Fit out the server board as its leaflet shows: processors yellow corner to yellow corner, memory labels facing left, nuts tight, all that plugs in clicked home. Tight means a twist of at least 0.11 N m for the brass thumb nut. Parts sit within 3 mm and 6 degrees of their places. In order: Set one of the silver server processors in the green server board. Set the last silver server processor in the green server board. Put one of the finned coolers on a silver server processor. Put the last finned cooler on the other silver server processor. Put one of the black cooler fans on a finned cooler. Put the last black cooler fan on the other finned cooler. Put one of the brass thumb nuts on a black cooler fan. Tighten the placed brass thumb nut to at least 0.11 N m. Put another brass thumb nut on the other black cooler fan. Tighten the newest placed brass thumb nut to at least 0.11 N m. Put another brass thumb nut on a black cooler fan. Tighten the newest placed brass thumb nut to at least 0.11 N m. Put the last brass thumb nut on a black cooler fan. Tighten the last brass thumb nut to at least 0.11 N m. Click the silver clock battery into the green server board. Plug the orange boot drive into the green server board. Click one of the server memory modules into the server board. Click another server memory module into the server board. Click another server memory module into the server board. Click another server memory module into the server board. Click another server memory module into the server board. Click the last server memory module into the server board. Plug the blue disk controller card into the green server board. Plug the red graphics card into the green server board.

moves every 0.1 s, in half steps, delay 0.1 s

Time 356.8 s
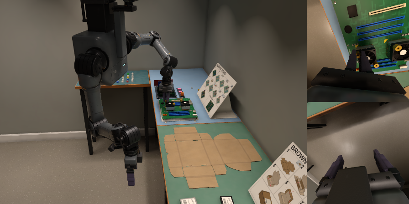C527 R472702472500600500496500400094e423679542 L518706667500600500591500458014e496607731

L500500500500618500500
L500500500499618498500
L500500500500618500500
L500500500500620500500
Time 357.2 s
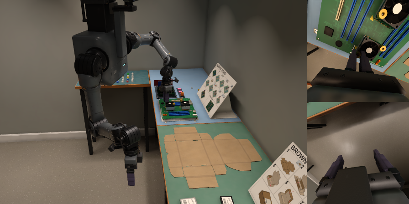C527 R472702472500600500496500400094e423679542 L518706668500600500524500403014e496607731

L500500500500620500500
L500500500500618500500
L500500500500616500500e503494501
L500500500500618500500
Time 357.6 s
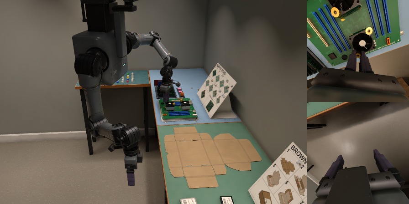C527 R472702472500600500496500400094e423679542 L518706667500600500440500420014e496607731

L500500500500618500500
L501500502500618500500
L501500502500618500500
L500500500500620500500
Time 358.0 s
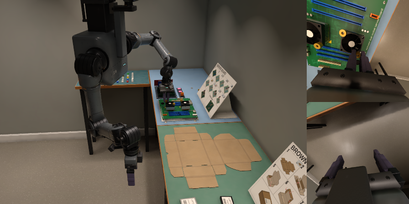C527 R472702472500600500496500400094e423679542 L518706668500600500400500497015e496607731

L500500500500618500500
L500500500500608500510
L500500500500568500509
L500500500500526500500
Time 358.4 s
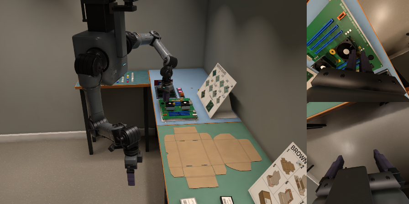C527 R472702472500600500496500400094e423679542 L518706668500600500433500574015e496607731

hold
hold
hold
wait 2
L501468502
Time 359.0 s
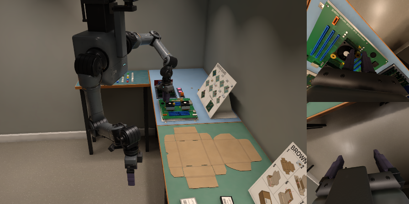C527 R472702472500600500496500400094e423679542 L518706668500600500442500581023e496607731

L503438505500494500500
L516436528500470500500
L529452550500446500500
L535472563500432500500
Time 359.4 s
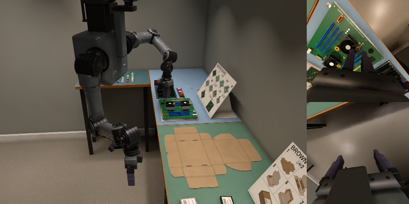C527 R472702472500600500496500400094e423679542 L520696670500600500434500575023e493602733

L538486566500426500500
L538492566500426500500
L539494567500426500500
L539494567500426500500
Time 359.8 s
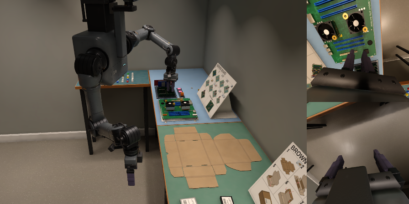C527 R472702472500600500496500400094e423679542 L528691684500600500404500529023e485596737

L539492567500426500500
L538492568500426500500
L537494567500428500500
L537494564500430500500
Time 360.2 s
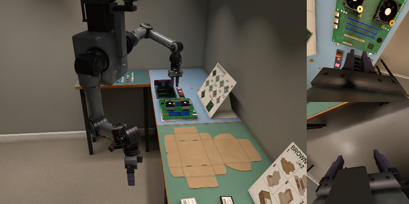C527 R472702472500600500496500400094e423679542 L537690700500600500404500473023e481593739

L535494560500432500500
L528494548500446500500
L519496533502464499500
L509498516502482499500
